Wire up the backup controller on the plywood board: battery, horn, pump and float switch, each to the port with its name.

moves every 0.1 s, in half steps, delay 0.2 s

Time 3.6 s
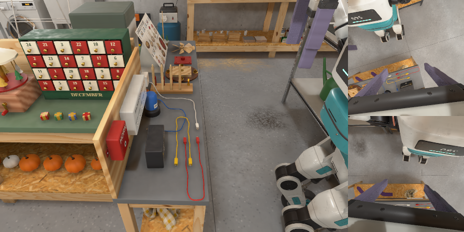C538 R612584452500600500481500402128e649529516 L570555379500600500481500402128e624517336

hold
B504500497
B516500488
B531499477
B544499468
B552498462
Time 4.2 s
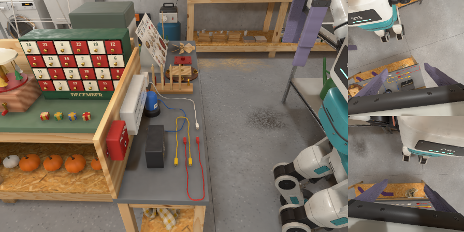C538 R610583454500600500479500402128e648529517 L566555382499600500479500402128e621517337

B556498459
R501500501 L500500503 B555498459
B549498463
B539499471
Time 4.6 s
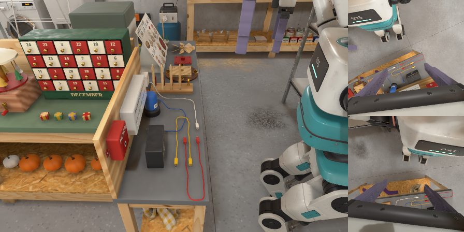C538 R590584469500600500466500406128e637530527 L537555404500600500466500406128e584517353

B525500481
B510500492
R503498497 L506498494
hold
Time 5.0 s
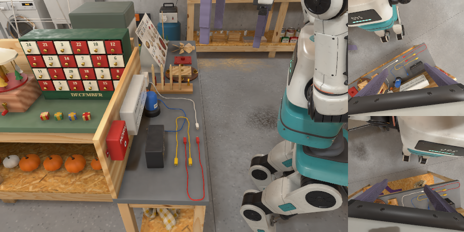C538 R582584478500600500460500408128e632530532 L524556416500600500460500408128e568517362

hold
hold
L499500501
hold
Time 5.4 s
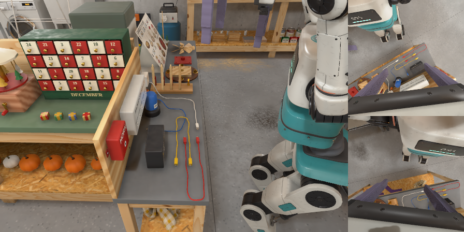C538 R582584477500600500460500408128e633530532 L526555415500600500460500408128e569517361

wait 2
L499502501
L490508502499498501500
L475524506497494503500e482508505
L456542514496492504500e466516509
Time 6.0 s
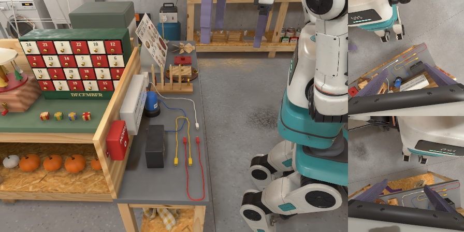C538 R582584477500600500460500408128e633530532 L525556416500600500461499408128e568517362

L438560518495488509500e454522514
L425576523493486510500e445530517
L417590526493486513500e438538518
L412604531496486516500e434546517
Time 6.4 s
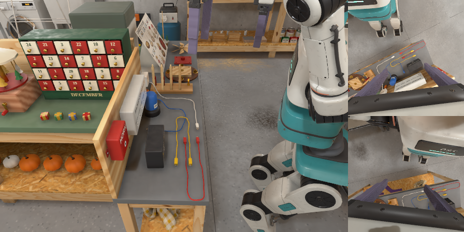C538 R582584477500600500460500408128e633530532 L512569420495600495469493405128e559522365

L410614536499486518500e431554517
L415620540500488520500e431562517
L419622544503490520500e434570514
L429620545507492518500e441572510
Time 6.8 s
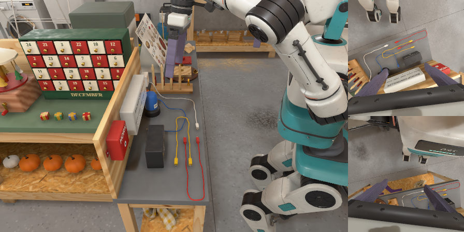C538 R582584477500600500460500408128e633529532 L493593427483598491480488403128e544534370

L442614546512494517500e449572507
L454604545513496515500e458570504
L465592542513498512500e466564501
L472576537514498511500e473556499
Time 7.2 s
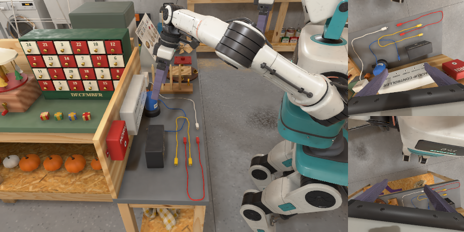C538 R582584477500600500460500408128e633530532 L480619437472596496487492401128e532550372

L482560530511498508500e480546498
L489540520509500505500e486532500
L495522511504500504500e493518499
L499508504
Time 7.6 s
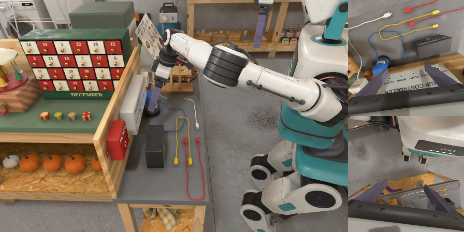C538 R582584477500600500460500408128e633530532 L476632443467594502488498401128e528559373

hold
L500500500
hold
L500502500500500500486
L497516500
L494534500501500499460
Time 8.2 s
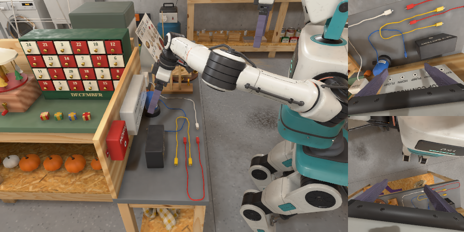C538 R582584477500600500460500408128e633530532 L475634444466594504488500401128e527562373

L492558500501500499460
L489576500500500500460
L490584502500500500460
L489584500501500501460
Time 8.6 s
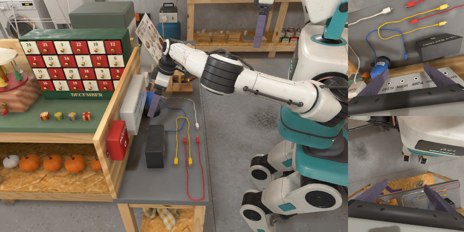C538 R582584477500600500460500408128e633530532 L474643444467594504488500401101e525567374

L487582499501500501460
L486578500500500500477
L489560500
L493538502
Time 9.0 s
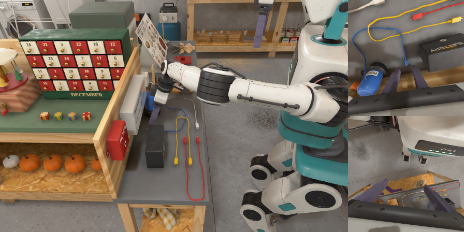C538 R582584477500600500460500408128e633530532 L471662444466594504488500401028e523577377

L494520500
L496514499
L497510500
L499506501
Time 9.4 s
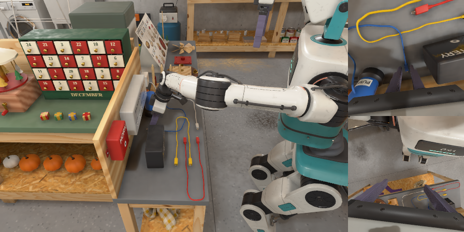C538 R582584477500600500460500408128e633530532 L469670444466594504488500401028e523581378

hold
hold
L500500500500500500472
hold
hold
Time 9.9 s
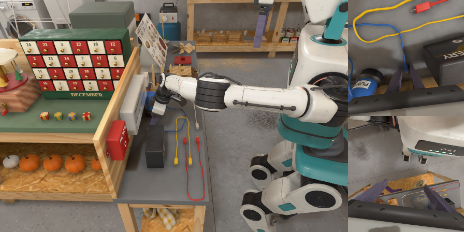C538 R582584477500600500460500408128e633530532 L469671444466594504488500401028e523581378

hold
hold
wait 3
L517482500e501478496
L535462498
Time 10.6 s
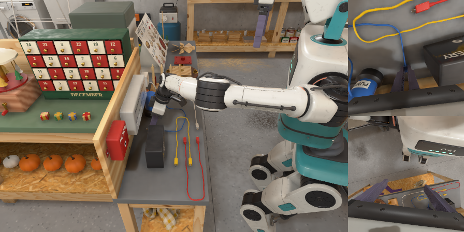C538 R582584477500600500460500408128e633530532 L469671444466594504488500401012e523581378

L551444493500498500500
L562432490
L563424492499496499500
L559420490
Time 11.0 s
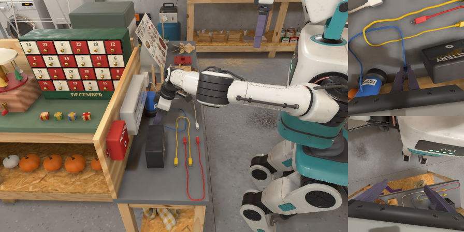C538 R582584477500600500460500408128e632530532 L476664444466594504489500401012e523574375

L545414485500496497500
L524414478500494497500
L480428478499492499500
L439450480499492499500
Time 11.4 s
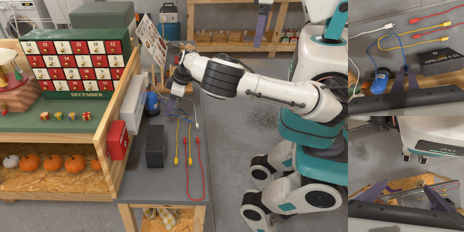C538 R582584477500600500460500408128e632530532 L489643441466594504492501400012e527561366

L430476489
L442496497e497504514
L459504499
L475504501
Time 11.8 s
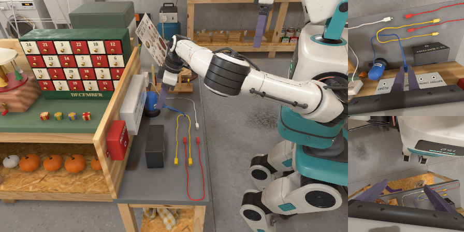C538 R582584477500600500460500408128e633529532 L477634437467594502496500400012e527561367

L486502500
L493500502
hold
hold
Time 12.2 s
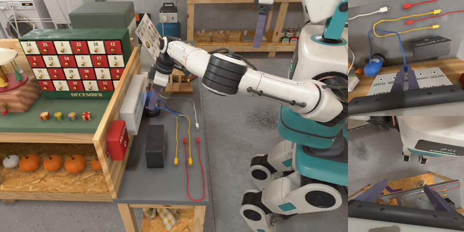C538 R582584477500600500460500408128e633529532 L472635437467594502496500400012e527562369

L499500499
hold
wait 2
L494500500
L490498499499498501500
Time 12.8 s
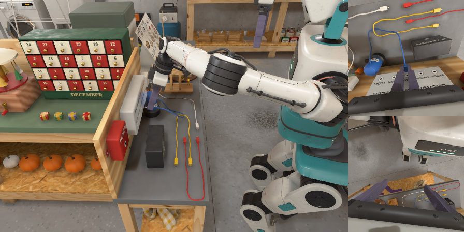C538 R582584477500600500460500408128e632529532 L472635438466594502496500400012e527562369

L489498500
L490500502
L490500502
L489500500
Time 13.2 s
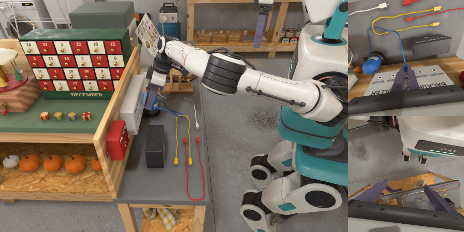C538 R582584477500600500460500408128e633529532 L470635437466594501497500400012e526563370

L489500500501500501500
L484498499
L482498499
L479498499
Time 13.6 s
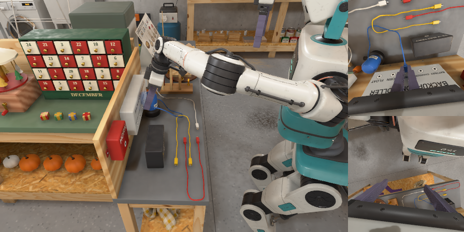C538 R583584477500600500460500408128e633529532 L468635438467594501497500400012e526563371

L477498500
L476498499
hold
hold
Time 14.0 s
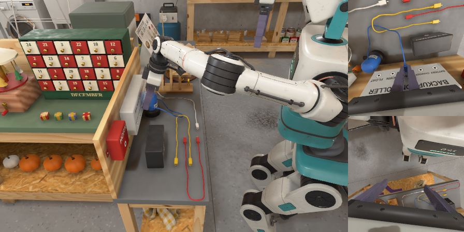C538 R583584477500600500460500408128e633529532 L467635438468595501497500400012e526564372

hold
L492498500
L499498499
L503498500
L506498500
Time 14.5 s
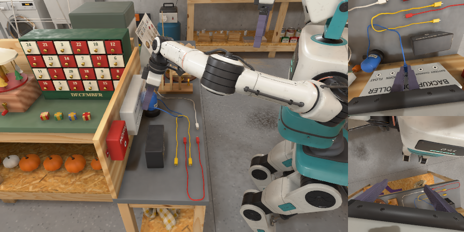C538 R582584477500600500460500408128e632529532 L467635438466594501497500400012e526564372

hold
hold
L503498500
L500498500499500499516
hold
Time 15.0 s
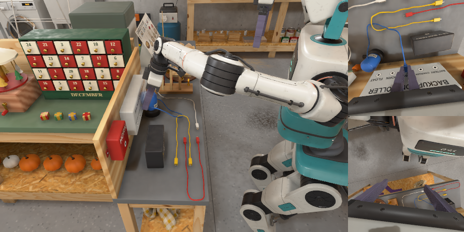C538 R582584477500600500460500408128e632529532 L467635438465594501497500400012e526564371

hold
hold
L501496499
L515482495500496500500
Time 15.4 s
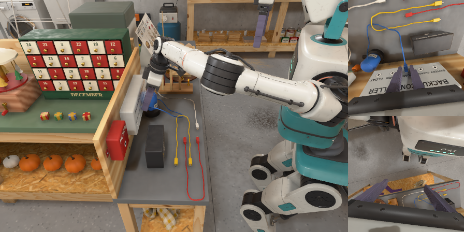C538 R582584477500600500460500408128e633529532 L467635438465594501497500400028e526564372

L532466492500490500500
L545464479501478501500
L550474465501468501500
L549488458499464501500
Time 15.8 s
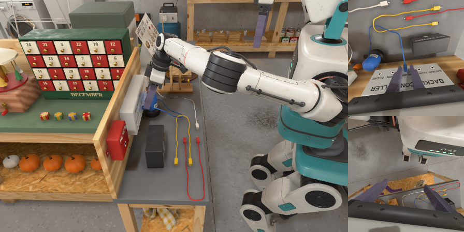C538 R582584477500600500460500408128e632529532 L471630436465594499502500400028e528559368

L544496460499462501500e511478486
L542502460500462500500e511480486
L542504457499462499500
L540506455497462500500
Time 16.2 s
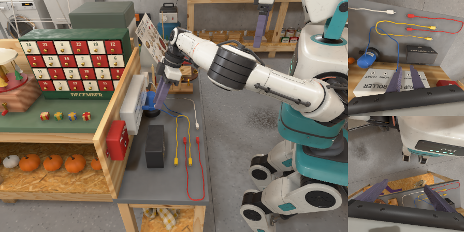C538 R582584477500600500460500408128e632529532 L482627427464593490530501405028e530554363

L539508457499464501500
L537508458499464501500
L537510458499462499500
L537514458499462499500
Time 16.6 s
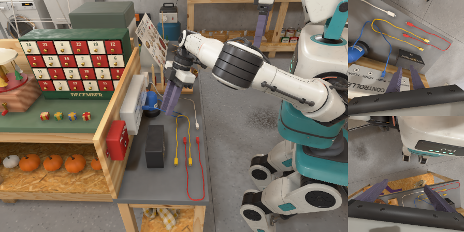C538 R582584477500600500460500408128e632529532 L491629418468593480555501417028e532553360

L536514460499464501500
L535516461499464501500
L536520463497462500500
L533526465497462500500e500502497
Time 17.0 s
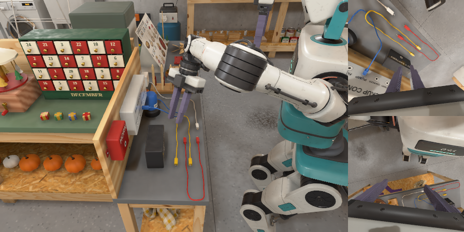C538 R582584477500600500460500408128e633529532 L498631410474592472574501433028e532553357

L532530467497464500500e500504497
L529536470497464500500e496510499
L526544473499462499500e492516500
L522554480499462499500
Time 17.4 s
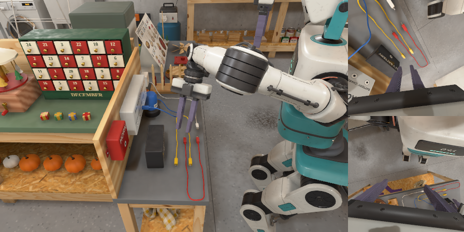C538 R582584477500600500460500408128e633530532 L506638401483591463592501460028e532554356

L518562484499464501500
L511562491499472501500e483540506
L504554496500478500500e482548505
L501538499500484500500e487534504
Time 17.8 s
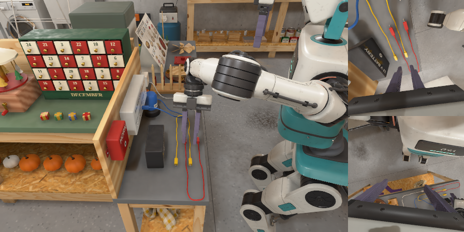C538 R582584477500600500460500408128e633530532 L511650397494591459599500487028e529561357

L500524500500492500500
L501514501500496500500
hold
L500502500
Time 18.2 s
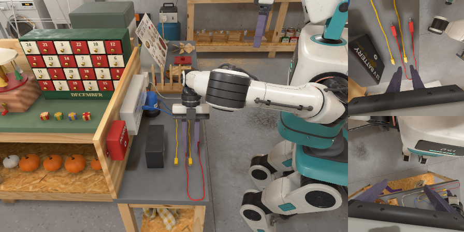C538 R582584477500600500460500408128e633530532 L511658396499591458600500497028e527566358

L500502500
hold
hold
hold
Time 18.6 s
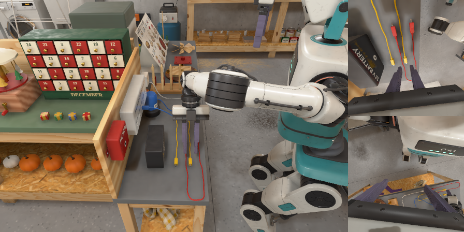C538 R582584477500600500460500408128e633530532 L511658397499591458600500498028e527566358

L501520499
L501540499
L500544500
L500538500500502500500e493528504
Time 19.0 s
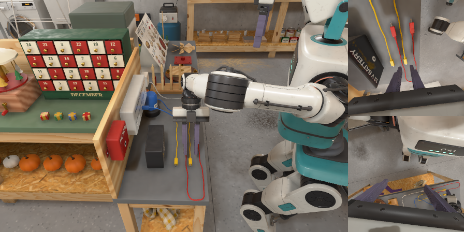C538 R582584477500600500460500408128e633530532 L511663396499591458600500498028e526568359

L500530500e494528497
L500520500e496524496
L500512500
L500508500
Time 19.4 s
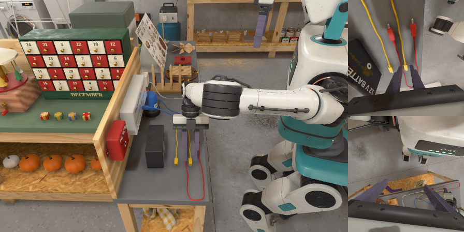C538 R582584477500600500460500408128e633530532 L511669396499591458600500497028e525573359

hold
hold
L500500500500500500472
hold
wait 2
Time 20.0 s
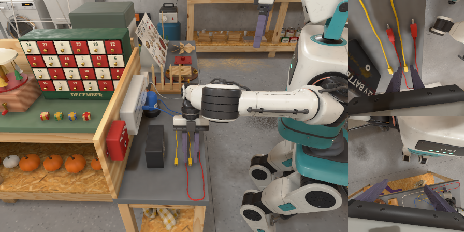C538 R582584477500600500460500408128e633530532 L511670396499591458600500497028e524575359

hold
hold
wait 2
L500474500500506500500
L499444501500512500500
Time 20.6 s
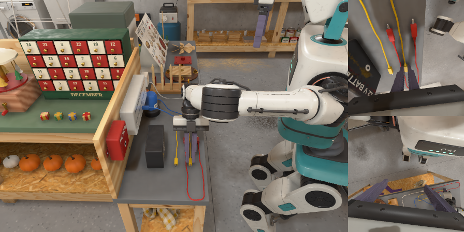C538 R582584477500600500460500408128e633530532 L511670396499591458600500497012e524575359

L499418501500516500500
L497402500500520500500
L497394500499524499500
L497394500499524499500
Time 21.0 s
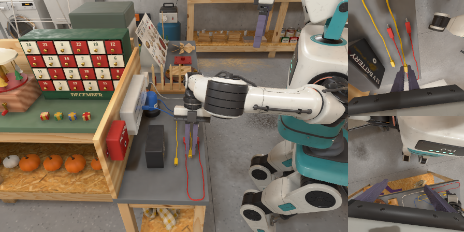C538 R582584477500600500460500408128e632530532 L511654396493591459599501485012e527567355

L497394500499522499500e524450484
L497394500497524500500
L495398509497526500500
L490408516500530500500e523454502
